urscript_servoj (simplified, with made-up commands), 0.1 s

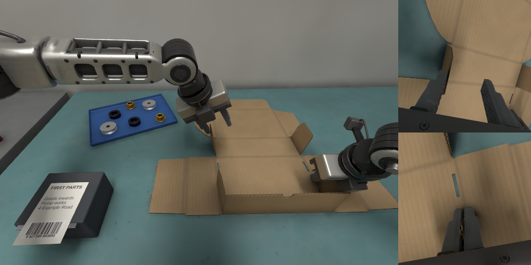R joints 78 60 -91 121 -119 69 -128, 443 -213 18, 38 9 -92, 22 -97 0, 2. L joints 95 36 -97 104 82 -60 89, 494 52 99, 33 -34 -88, 23 -88 42, 49. Torso joints 308. Base. Head 12 42. Camera 118 19 408, 73 16 -67, 21 -98 0
right: servoj([1.3528, 1.0535, -1.5799, 2.1039, -2.0757, 1.1999, -2.2287])
right: rq_move(249)
left: servoj([1.6632, 0.6257, -1.6845, 1.8139, 1.4305, -1.0464, 1.5505])
left: rq_move(142)
set_torso([0.308])
set_base([0.000, 0.000, 0.0000])
set_head([0.2165, 0.7341])

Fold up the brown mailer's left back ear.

right: servoj([1.3406, 1.0358, -1.5917, 2.0904, -2.0847, 1.2010, -2.2184])
right: rq_move(255)
left: servoj([1.6031, 0.5084, -1.7012, 1.7180, 1.3913, -1.0015, 1.5807])
left: rq_move(140)
set_torso([0.309])
set_base([0.000, 0.000, -0.0010])
